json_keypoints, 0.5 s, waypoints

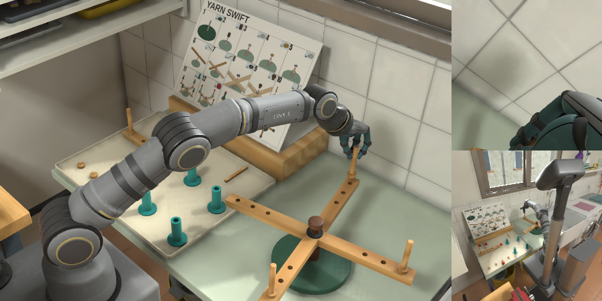R 683 -202 184, 7 -8 -99, 95 -31 9, 0, tips 13 31 104, 17 39 104, 3 48 106. Base. Camera -265 -717 991, 57 56 -61, 70 -72 0
{"arm": {"points": [675.1, -192.6, 303.8, 673.7, -198.8, 183.6, 692.6, -205.0, 185.4], "thumb": [13.3, 31.1, 104.4], "index": [17.4, 39.3, 104.5], "middle": [3.3, 47.7, 106.0]}, "base": [0.0, 0.0, 0.000]}

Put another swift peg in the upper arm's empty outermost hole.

{"arm": {"points": [675.2, -194.6, 284.0, 673.4, -199.5, 163.7, 692.3, -205.7, 165.3], "thumb": [11.6, 40.5, 101.2], "index": [16.9, 35.1, 102.7], "middle": [3.9, 40.0, 102.6]}, "base": [0.0, -0.1, 0.000]}
